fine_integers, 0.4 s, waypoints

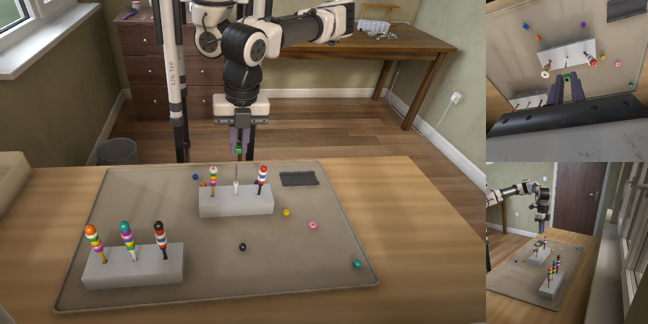R 662 34 981, 0 0 -100, 0 100 0, 14. Base. Camera 1180 -34 1366, -76 12 -63, 11 99 5
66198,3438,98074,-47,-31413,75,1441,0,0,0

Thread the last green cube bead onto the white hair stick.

65941,3180,96354,90,-31415,75,49,-26,14,-1
